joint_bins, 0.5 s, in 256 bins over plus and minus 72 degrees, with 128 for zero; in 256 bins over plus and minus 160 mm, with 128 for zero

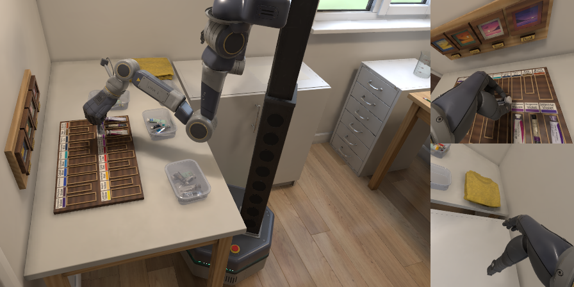R joints 66 13 13 115 37 -115 -59, 252 -461 153, 0 0 -100, 100 0 0, 96, tips 15 -12 123, 21 106 124, 4 106 125, -13 107 122, -28 104 102. L joints 39 14 -40 103 -12 -85 62, 499 274 96, 18 -20 -96, -57 -82 7, 8, tips 16 -28 124, 16 -57 125, 7 -45 63, -10 -43 56, -22 -41 51. Torso joints 665. Base. Camera -73 1126 804, 13 -77 -63, -97 -23 9

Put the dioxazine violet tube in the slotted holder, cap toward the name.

128 128 128 128 128 128 128 255 128 128 128 128 128 128 128 128 128 128 128 128 128 128 128 133 135 144 117 115 119 155 0 128 128 128 128 128 128 128 128 128 128 128 128 128 128 128 128 128 128 128
